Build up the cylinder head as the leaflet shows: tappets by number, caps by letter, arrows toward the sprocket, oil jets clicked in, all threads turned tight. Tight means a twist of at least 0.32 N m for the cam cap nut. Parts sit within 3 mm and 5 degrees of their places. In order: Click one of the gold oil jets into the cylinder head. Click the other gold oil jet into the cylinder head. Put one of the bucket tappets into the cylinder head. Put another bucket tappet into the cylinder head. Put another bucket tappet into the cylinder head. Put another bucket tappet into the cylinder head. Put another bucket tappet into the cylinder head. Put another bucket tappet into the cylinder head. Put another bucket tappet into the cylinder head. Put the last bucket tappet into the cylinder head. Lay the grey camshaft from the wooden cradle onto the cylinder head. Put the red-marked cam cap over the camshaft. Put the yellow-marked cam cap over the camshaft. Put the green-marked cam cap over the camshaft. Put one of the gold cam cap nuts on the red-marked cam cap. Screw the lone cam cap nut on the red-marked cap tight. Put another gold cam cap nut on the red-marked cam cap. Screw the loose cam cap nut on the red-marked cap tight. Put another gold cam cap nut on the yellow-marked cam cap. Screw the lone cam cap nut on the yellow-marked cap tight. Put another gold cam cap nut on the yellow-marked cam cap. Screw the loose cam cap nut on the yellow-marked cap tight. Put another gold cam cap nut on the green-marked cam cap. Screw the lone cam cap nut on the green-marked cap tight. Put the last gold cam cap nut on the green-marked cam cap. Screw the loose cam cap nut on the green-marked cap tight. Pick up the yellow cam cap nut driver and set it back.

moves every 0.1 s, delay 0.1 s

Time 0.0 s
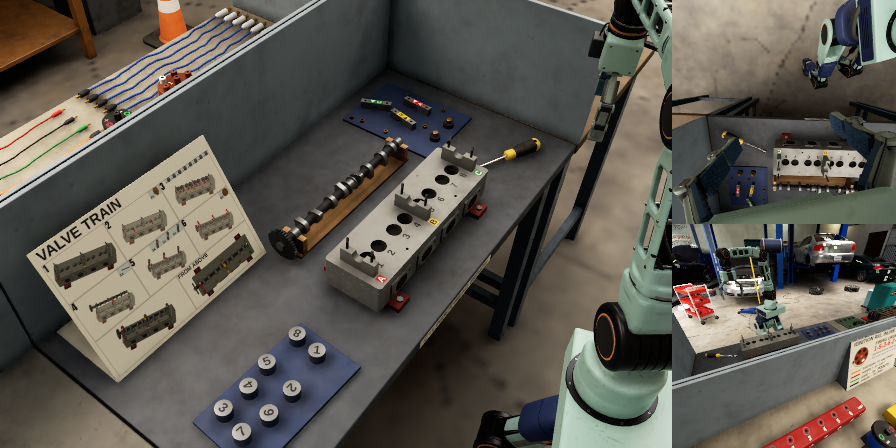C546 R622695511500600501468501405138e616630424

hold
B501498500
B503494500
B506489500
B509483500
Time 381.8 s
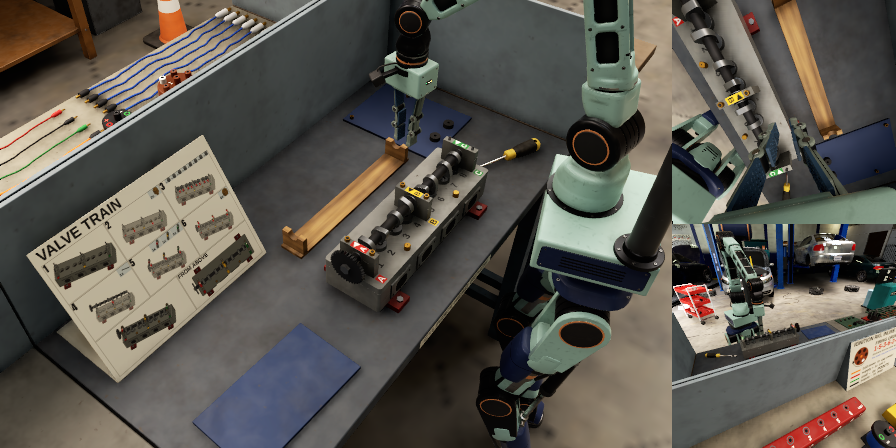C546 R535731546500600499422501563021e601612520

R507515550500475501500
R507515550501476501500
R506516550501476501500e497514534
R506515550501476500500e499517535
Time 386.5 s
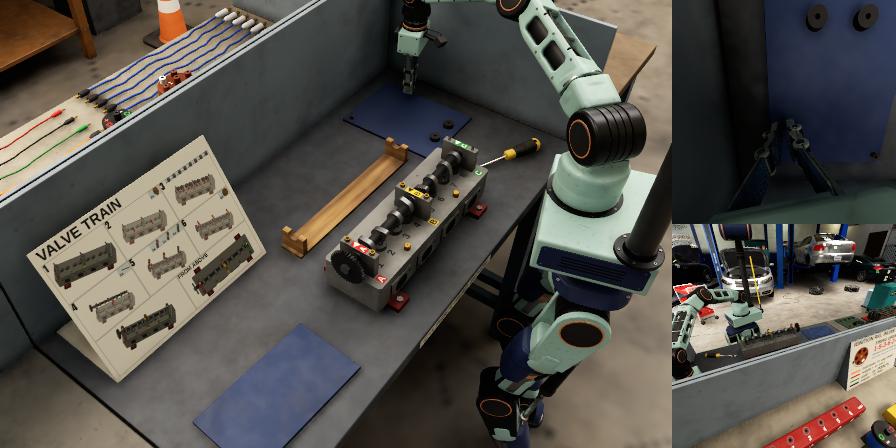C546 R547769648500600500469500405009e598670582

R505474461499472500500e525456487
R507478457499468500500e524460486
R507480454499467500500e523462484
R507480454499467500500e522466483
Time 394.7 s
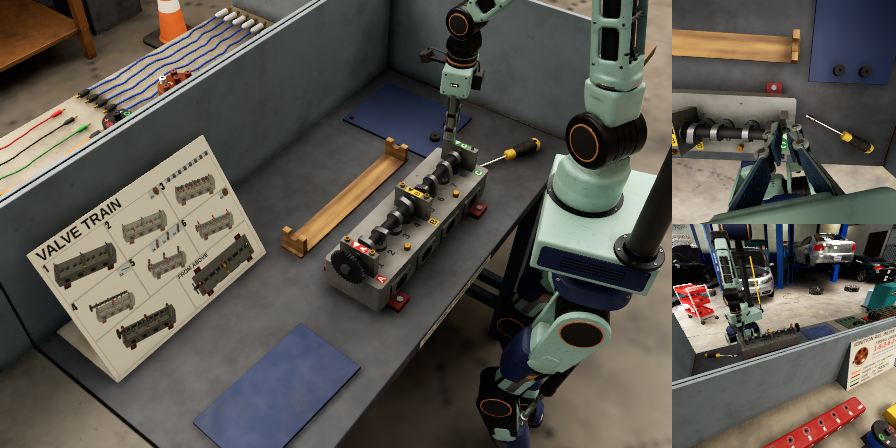C546 R563740559500600500535500594009e610610518

hold
R500499500500499500510
R500502500500498500507
R501503500500488500500e503501504
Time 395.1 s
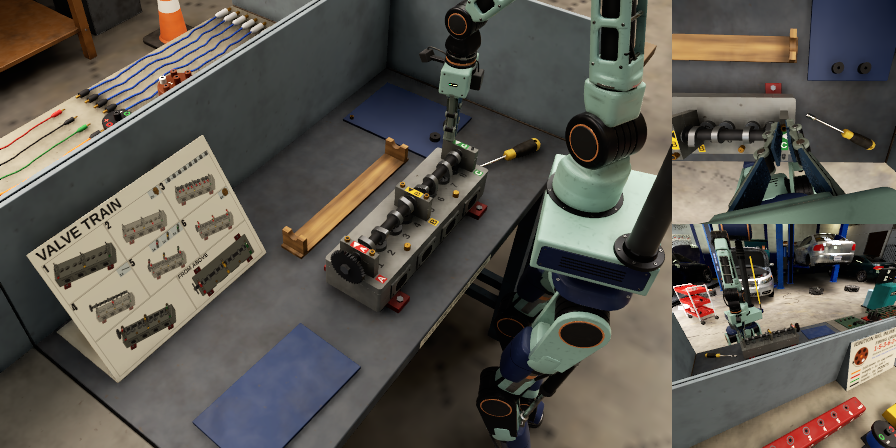C546 R562741559500600500532500595016e610610518

R501502500500476500500
R501500500500462501500
R500500499500450501500
R500501499500446500500
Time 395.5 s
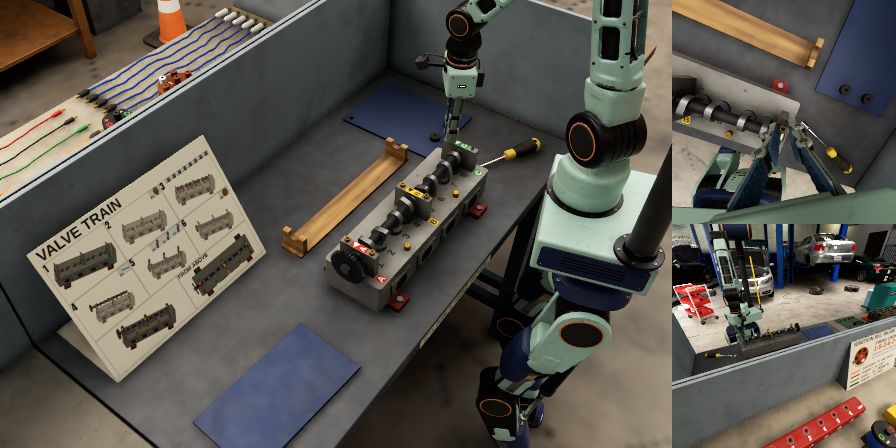C546 R563741559500600501481499598016e612610519

R500501500499445500500
R500500500499446500500
R500500500500445501500
R500500500500445501500e506501505
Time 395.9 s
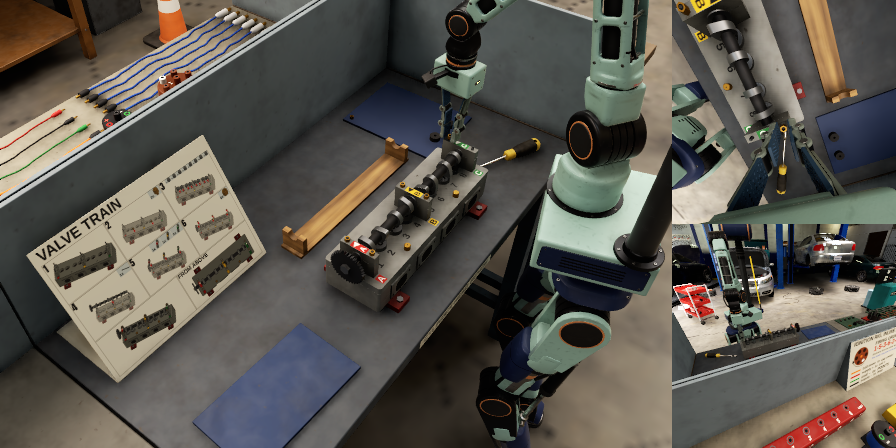C546 R563741559500600500414500551016e612610520

R500500500500445500500
R500500500499445500500
R500500500499444500500
R500500500500446501500
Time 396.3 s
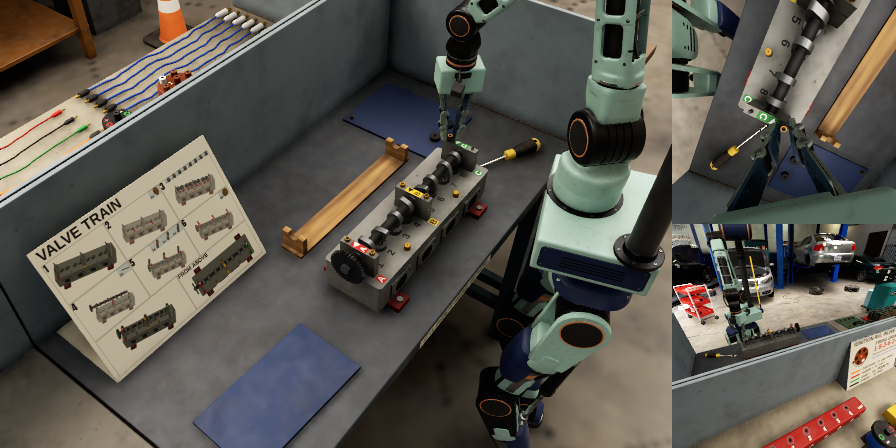C546 R563741559500600500405500470016e614610523

R500500500500445501500
R500500500500446500500e507501508
R500500500500445500500
R501500500499445501500
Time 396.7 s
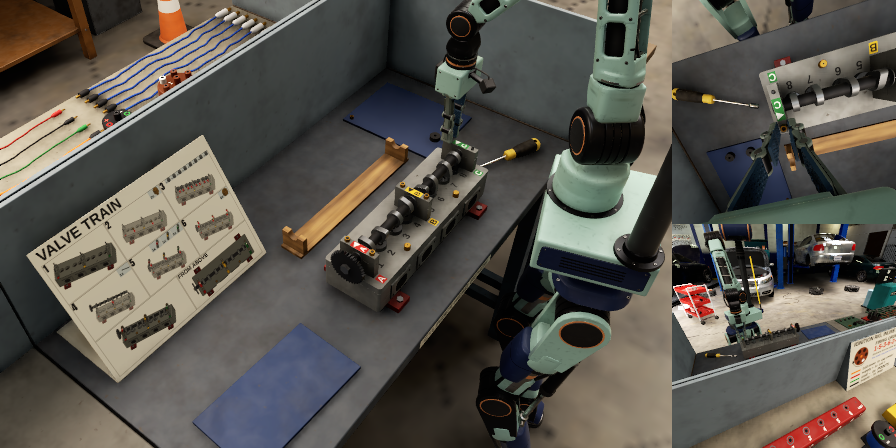C546 R563741559500600500458500409016e617611525

R500500499499445501500
R500500500500445500500e510503510
R500499500500446500500
R500499500500446501500
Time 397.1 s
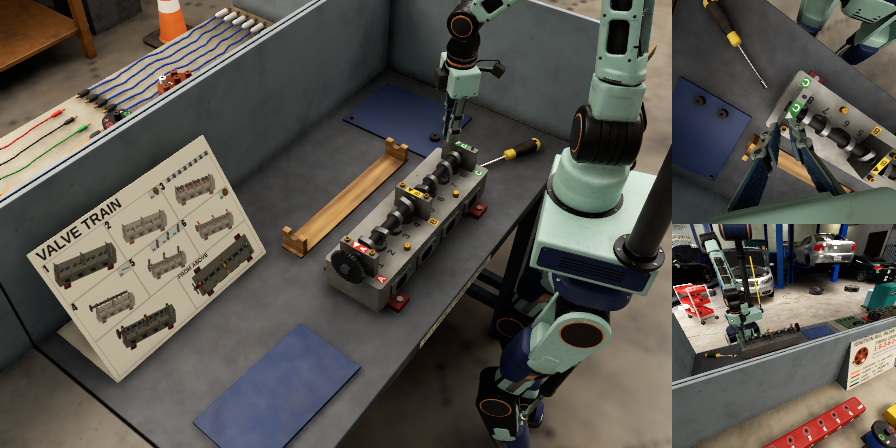C546 R563741559500600500540500408016e621612530

R500500500500446501500e513505515
R500501500500446500500
R500500501500445500500
R500500500500445501500
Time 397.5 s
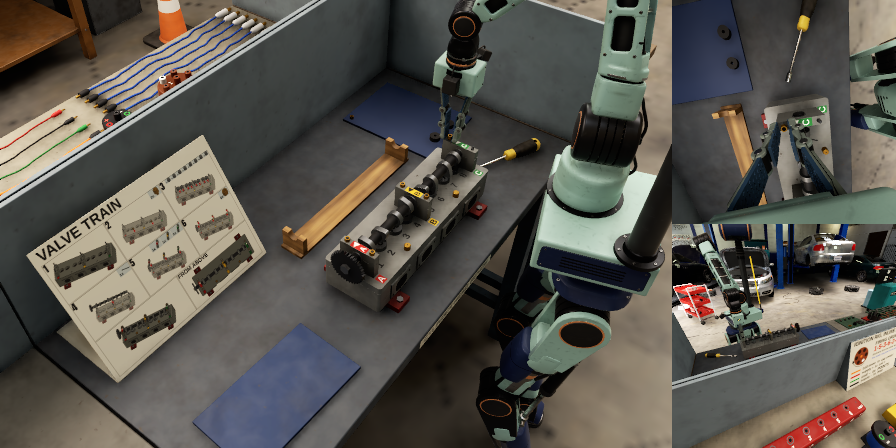C546 R563741559501600500595499468016e626615537

R500500500500449501500e519513523
R500500500500468500500
R499500501500489500500
hold
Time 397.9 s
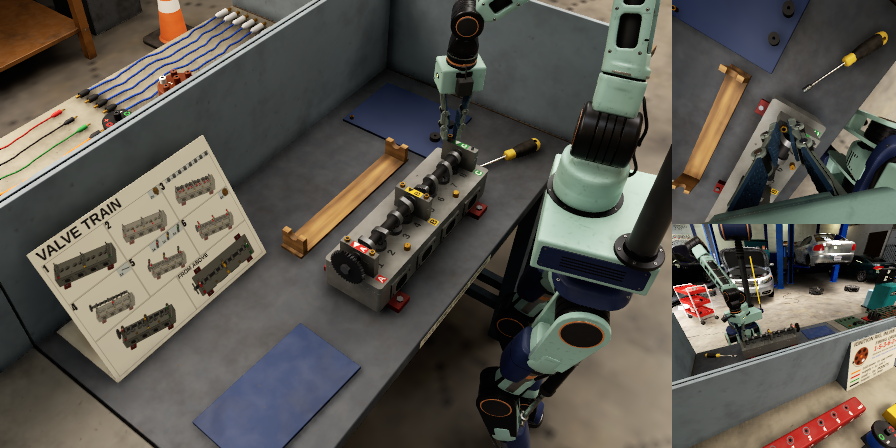C546 R563741559500600500599500517016e631619544

R500500499500501500484
hold
R500500500500500500500
hold
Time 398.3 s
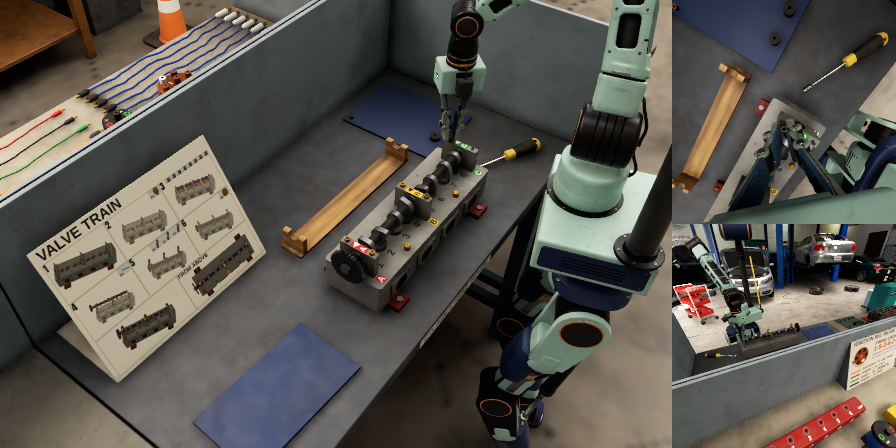C546 R563741559500600500599500517009e631619544

hold
hold
R500500500500523500500
R500500500500547500500
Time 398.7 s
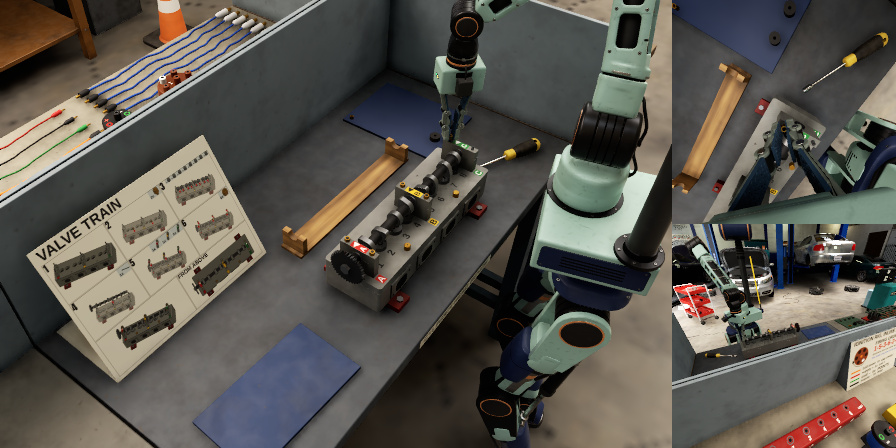C546 R563741559500600500600500503009e630618542

R500500500500555499500
R500500500500554499500
R500500500500554499500
R500500500501554499500
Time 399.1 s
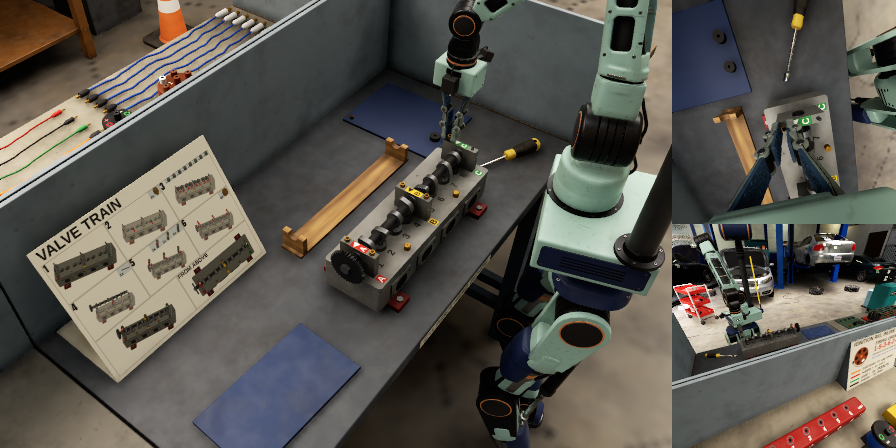C546 R563741559500600499569500427009e623613532

R499500500501554499500e489496487
R499500500500554499500
R499500500500554500500
R499500500500555499500
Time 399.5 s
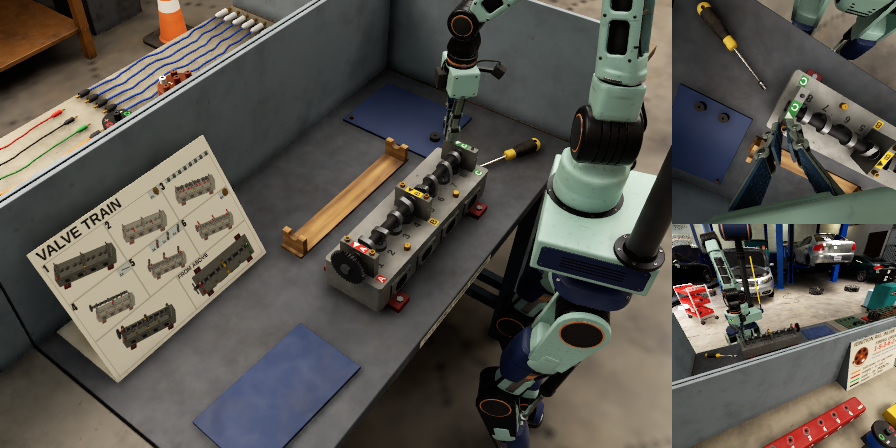C546 R563741559500600500492500400009e618611526

R499500500500554499500
R500501500500554500500
R500501501501555500500
R500501501500555499500e497500497
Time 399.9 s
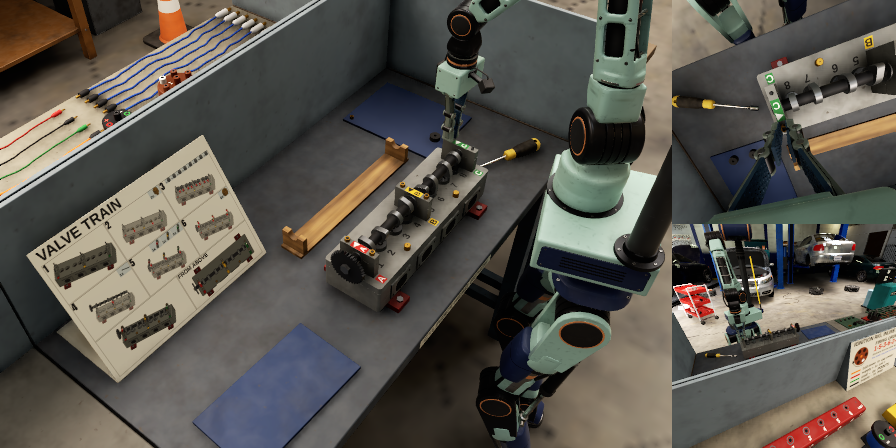C546 R563741559500600500421500439009e615610523

R500501501500555499500
R500500501500554499500
R500500501501554499500
R500500501501555499500
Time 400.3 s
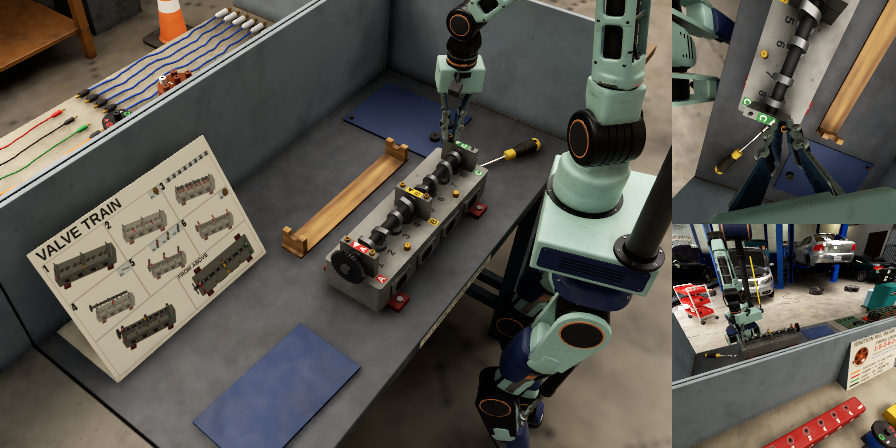C546 R563741559500600500402500518009e613610521

R500500501501554499500
R500500501500554500500
R501500501500555500500e499499500
R501500501501554499500
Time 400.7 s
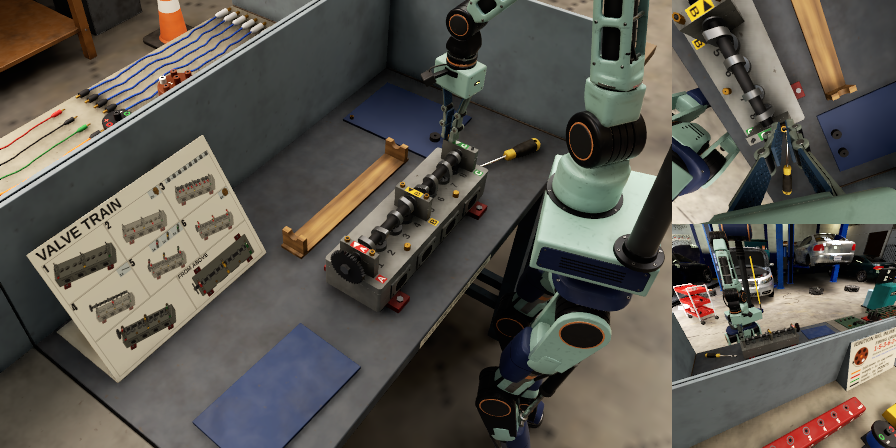C546 R563741559499600500447500585009e612610520

R501500501501555499500
R501500501500549499510
R501500500500521499507
R500501500500487500500
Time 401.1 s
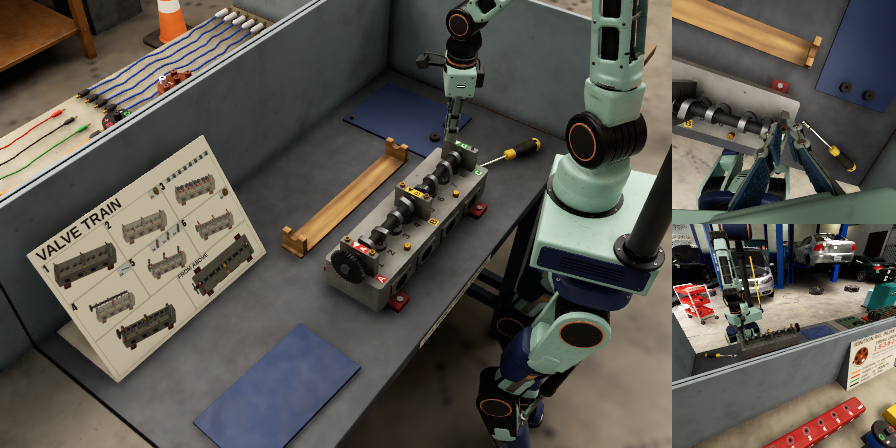C546 R563741559500600500506500600017e611610519

R500501499500463500500
R500500500500450500500
R500500500500445501500
R500500500500445501500e506501504
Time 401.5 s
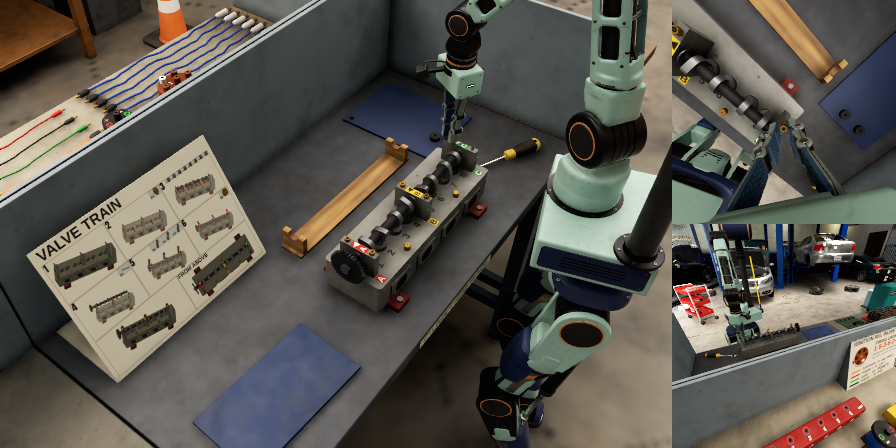C546 R563741559500600500442500581016e612610520

R500500500500446500500
R500500500500445500500
R500500500499445501500
R500500500499445501500
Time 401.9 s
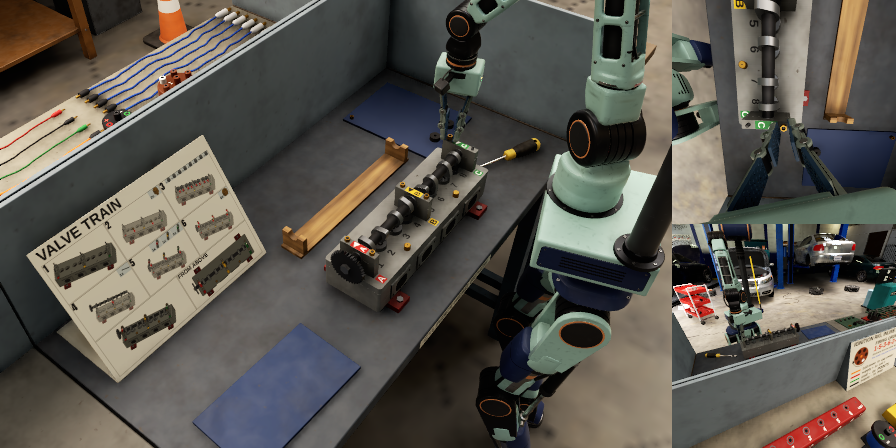C546 R563741559500600500401500511016e613610521

R500500500500446501500
R500500500500446500500
R500500500500446500500e506501507
R500500500500445500500
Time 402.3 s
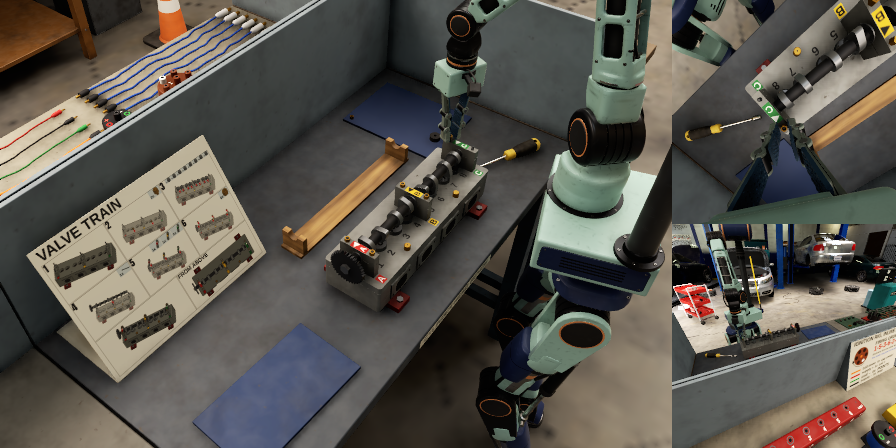C546 R562741559500600500425500434016e615611524

R501500500500445501500
R500500499500445501500e508502508
R500500500500446500500
R500500501500446500500
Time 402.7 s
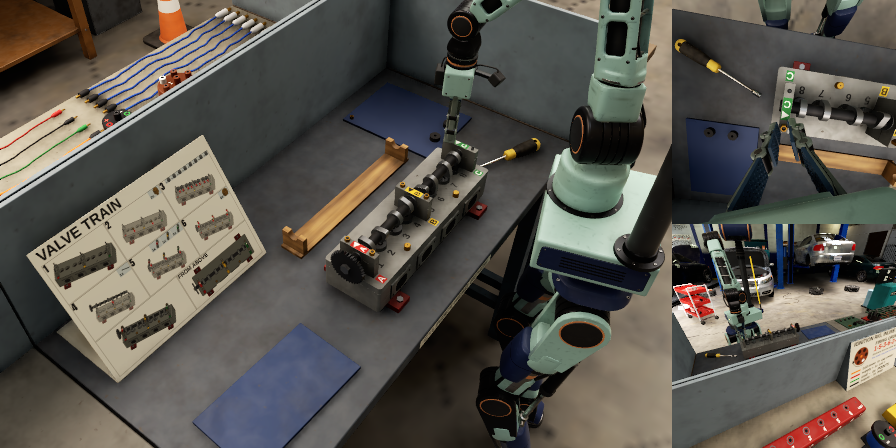C546 R563741559500600500509500400016e618611527

R499499500500445500500
R500499499500445500500
R500500500499446501500e514506516
R500501500499446501500
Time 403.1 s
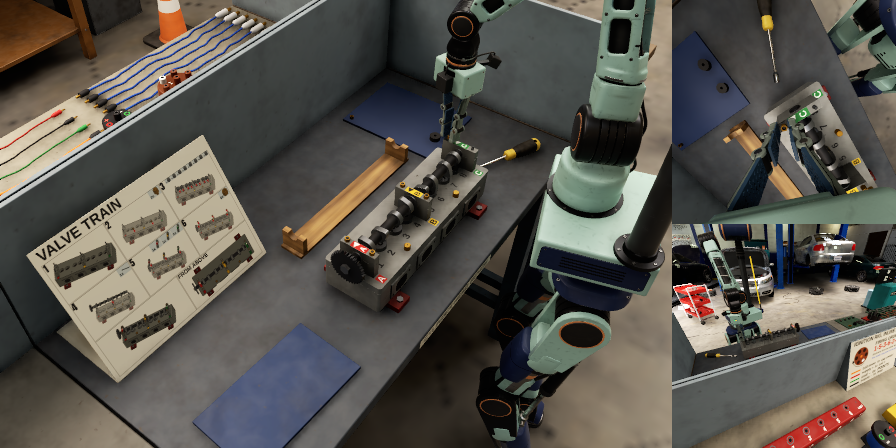C546 R563741559500600500574500433016e623613532

R500500501500446501500
R500500500500446500500e518511521
R500500500500445500500
R500500501500450501500
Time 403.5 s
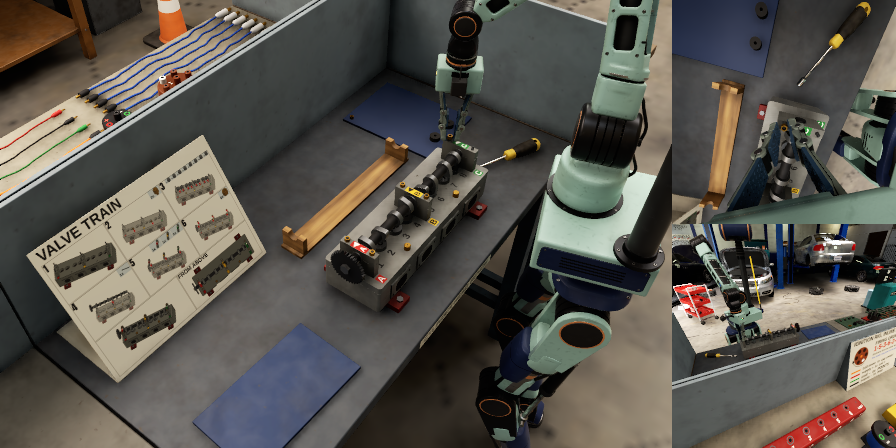C546 R563741559500600500599500510016e630618542

R500500500500470501500
R500500499500490500500
hold
R500500500500500500484
